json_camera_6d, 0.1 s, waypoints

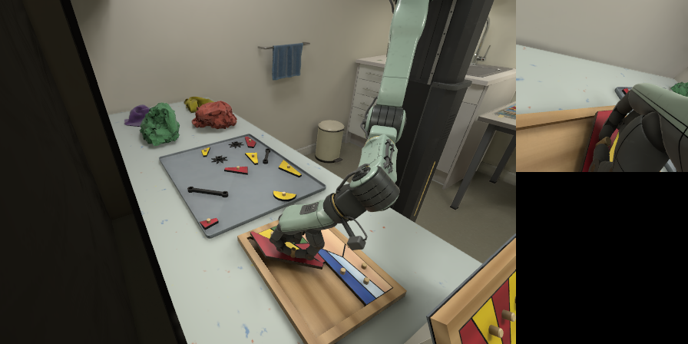R 84 201 655, -7 83 56, -93 -25 26, 0, tips 23 42 128, 25 67 130, 8 54 76, -14 51 67. Base. Camera 566, -2 -85 -53
{"arm": {"position": [0.084, 0.201, 0.655], "rotation": [-0.350, 0.504, -0.790, -0.934, -0.248, 0.256], "gripper": 0.000, "thumb": [0.023, 0.042, 0.128], "index": [0.025, 0.067, 0.130], "middle": [0.008, 0.054, 0.076], "ring": [-0.014, 0.051, 0.067]}, "base": [0.000, 0.000, 0.000]}

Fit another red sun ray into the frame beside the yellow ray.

{"arm": {"position": [0.084, 0.204, 0.656], "rotation": [-0.347, 0.501, -0.792, -0.936, -0.241, 0.257], "gripper": 0.001, "thumb": [0.024, 0.049, 0.125], "index": [0.026, 0.060, 0.126], "middle": [0.008, 0.054, 0.076], "ring": [-0.014, 0.051, 0.067]}, "base": [0.000, 0.000, 0.000]}
